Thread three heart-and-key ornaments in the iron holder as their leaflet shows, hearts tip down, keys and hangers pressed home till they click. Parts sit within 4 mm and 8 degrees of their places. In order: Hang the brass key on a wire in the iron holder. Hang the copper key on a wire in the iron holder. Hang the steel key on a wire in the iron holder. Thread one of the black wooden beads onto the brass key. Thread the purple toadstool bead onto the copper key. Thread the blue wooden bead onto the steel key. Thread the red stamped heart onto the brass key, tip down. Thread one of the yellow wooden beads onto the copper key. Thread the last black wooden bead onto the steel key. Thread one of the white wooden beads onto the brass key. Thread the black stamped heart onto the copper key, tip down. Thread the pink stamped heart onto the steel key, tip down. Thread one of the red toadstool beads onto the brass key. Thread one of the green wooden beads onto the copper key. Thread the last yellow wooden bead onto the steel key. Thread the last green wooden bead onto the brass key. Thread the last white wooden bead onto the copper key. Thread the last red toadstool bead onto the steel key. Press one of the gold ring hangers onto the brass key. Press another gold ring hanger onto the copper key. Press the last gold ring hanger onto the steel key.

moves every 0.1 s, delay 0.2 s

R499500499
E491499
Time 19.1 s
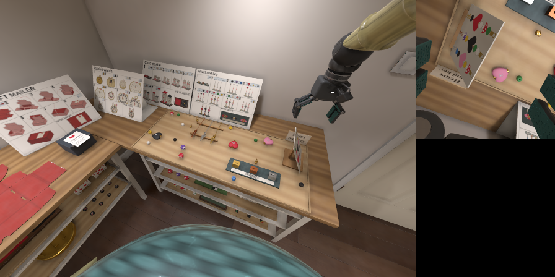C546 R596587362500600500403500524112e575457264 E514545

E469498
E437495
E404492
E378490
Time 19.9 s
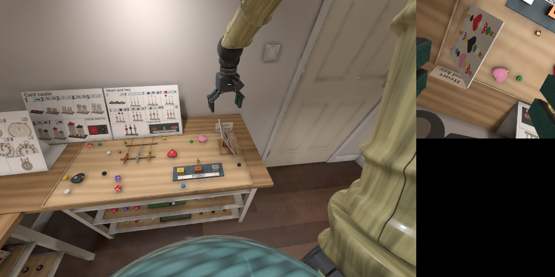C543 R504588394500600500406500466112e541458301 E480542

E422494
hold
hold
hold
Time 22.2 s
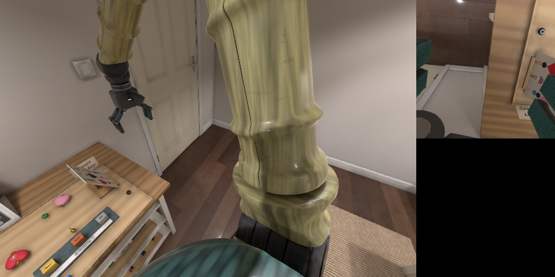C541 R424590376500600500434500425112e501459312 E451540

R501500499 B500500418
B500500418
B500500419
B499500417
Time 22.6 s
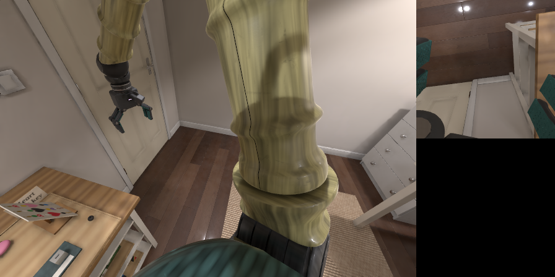C541 R424590376500600500434500425112e501459312 E451540

B498499417
B500499422
B501499426
B500499430
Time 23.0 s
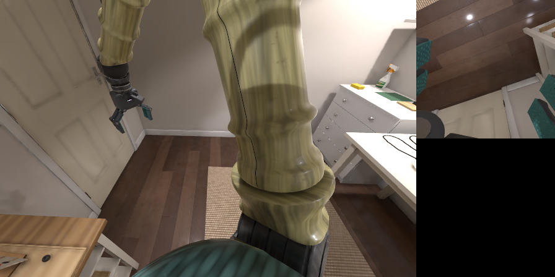C540 R423590380500600501434500425112e498462320 E451540

B500499434
B500499440
B500499446
B500499452
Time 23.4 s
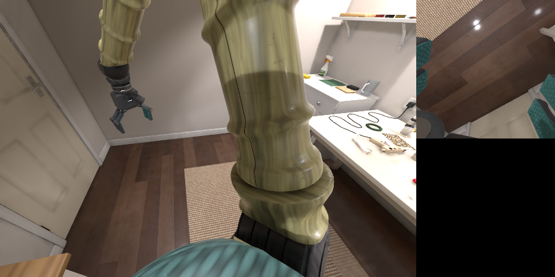C540 R422590380500600500434500425112e496462320 E451540

B500499458
R499501499 B500499466
B500499473
R501501500 B500499481
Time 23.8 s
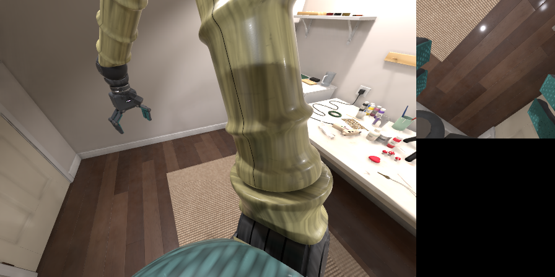C541 R421590380500600500434500425112e495462319 E451540

B500499489
R500500499 B498499496
B492499499
B482499499
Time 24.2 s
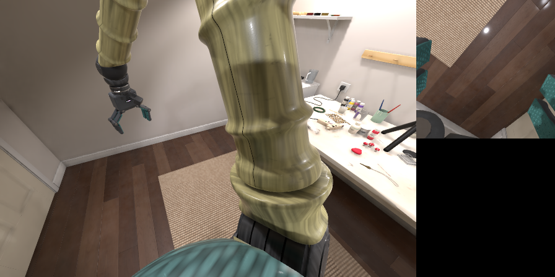C541 R421590379500600500434500425112e494462319 E451540

B472500497
B462500493
B452500494
B445500494
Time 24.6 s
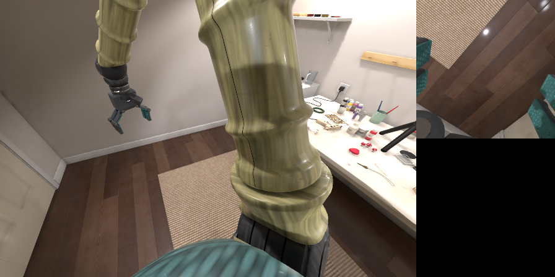C540 R422591380501600500434501425112e499462320 E451540

B439501493
B436501493
B434501495
B435501496
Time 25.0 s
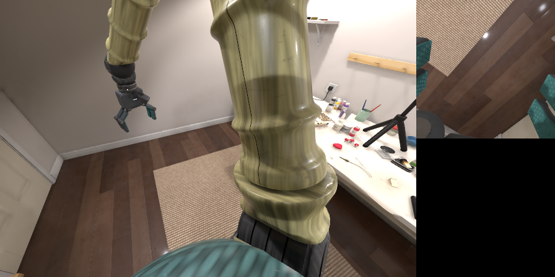C540 R428590381500600500434500425112e507461322 E451540

B438501497
R488503497 B442501498
B448501499
B456501500
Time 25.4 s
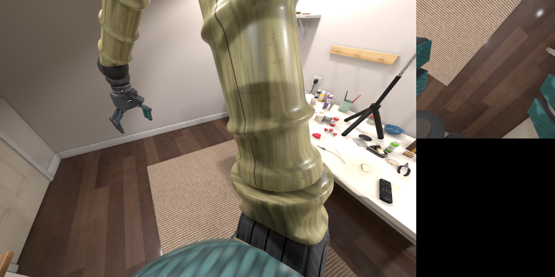C541 R421590379499600500434499425112e494462319 E451540

B465501500
B476501501
B488501501
B497501504
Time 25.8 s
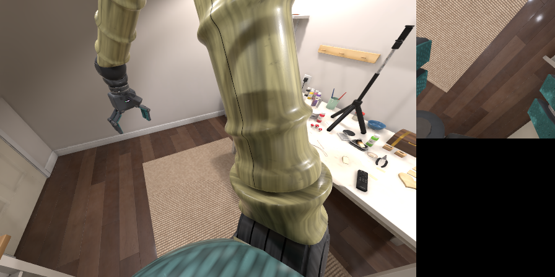C541 R420590379500600500434500425112e493462319 E451540

B500501510
B501501519
B501501528
R498500498 B501501535
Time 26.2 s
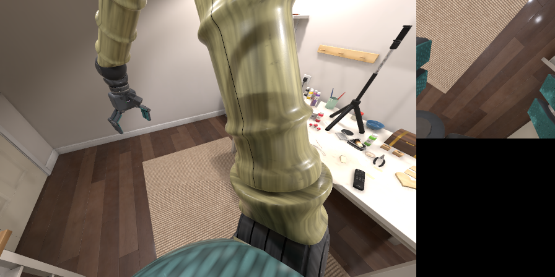C541 R420590379500600500434500425112e494462318 E451540

B501501543
B500501550
R499502499 B500501557
B500501563
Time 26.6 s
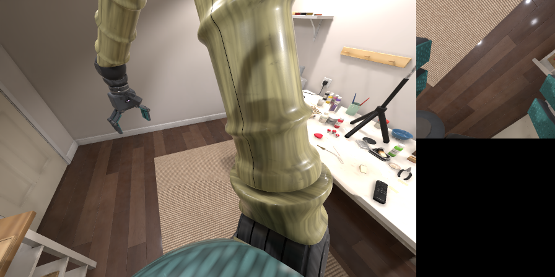C541 R420590379500600500434500425112e494462318 E451540

B500501569
B500501573
B501501575
R499500500 B501501578
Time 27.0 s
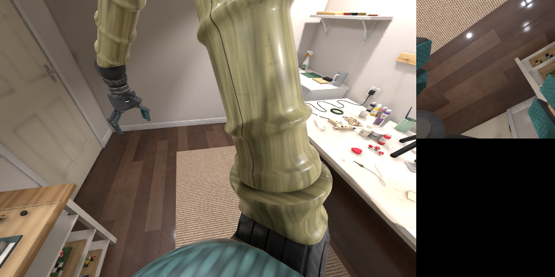C541 R420590379500600500434500425112e494462318 E451540

R499501500 B500501581
B499501582
B499501581
B499501581
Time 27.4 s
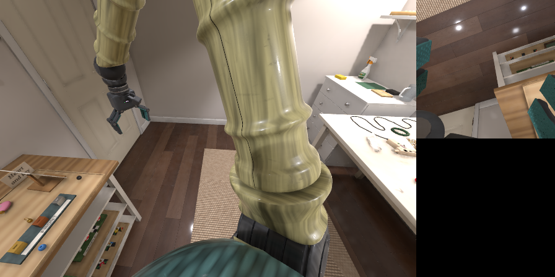C541 R420590379500600500434500425112e493462318 E451540

B499502578
B500502575
B500502570
B499502565
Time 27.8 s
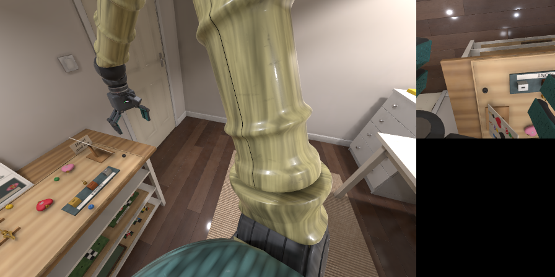C541 R420590379500600500434500425112e493462318 E451540

B499502559
B499502553
B499502546
R501501501 B499502539
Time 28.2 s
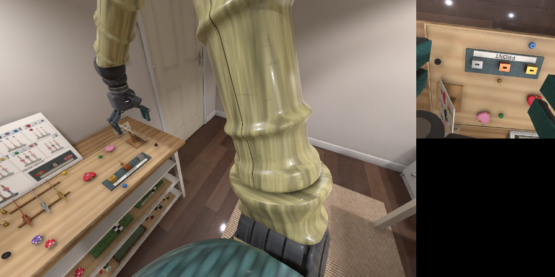C541 R420590379500600500434500425112e493462318 E451540

B499502530
B500502521
R501501500 B500502512
R502501501
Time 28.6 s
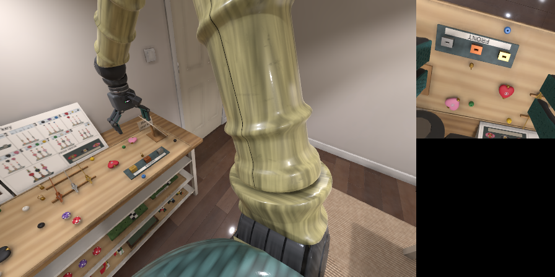C541 R420590379500600500434500425112e494462318 E451540

hold
hold
hold
B500500500
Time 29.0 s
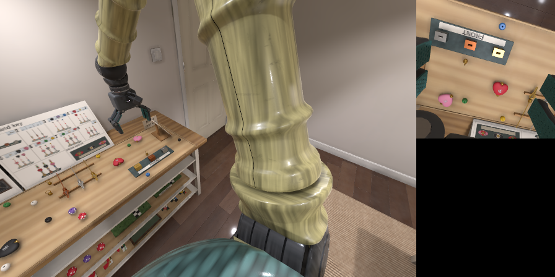C541 R420590379500600500434500425112e494462318 E451540

E511501
E538504
E572508
E602512
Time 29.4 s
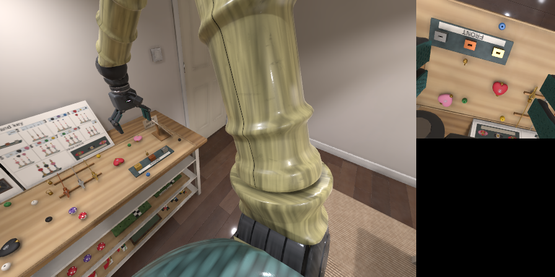C541 R422590380500600500433500426112e495462318 E452540

E617514
E615514
E595511
E561507
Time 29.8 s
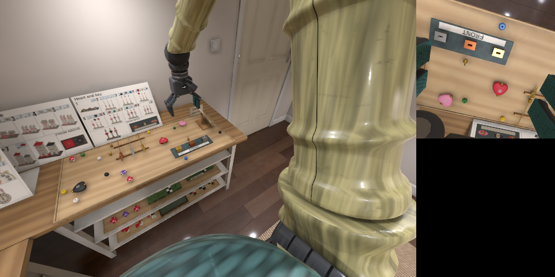C543 R483589397500600500411500455112e529461314 E473543

hold
hold
hold
hold
